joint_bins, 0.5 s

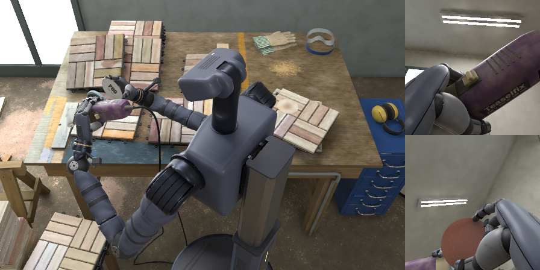R joints 32 4 -13 66 148 -66 -25, 581 -45 373, -37 78 51, 86 7 51, 50, tips 15 3 125, 16 92 125, 6 45 63, -10 43 56, -22 42 51. L joints 18 20 -11 106 141 -43 -54, 499 76 425, 5 -99 8, -42 -10 -90, 44, tips 18 -8 126, 19 -70 124, 4 -64 124, -12 -67 122, -28 -75 109. Torso joints 765. Base. Camera -358 655 1380, 39 -53 -75, -80 -60 1

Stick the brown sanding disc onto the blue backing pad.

128 128 128 128 128 128 128 94 128 128 128 128 128 128 128 128 128 128 128 128 128 128 128 128 128 128 128 128 128 128 77 128 128 128 128 128 128 128 128 128 128 128 128 128 128 128 128 128 128 70
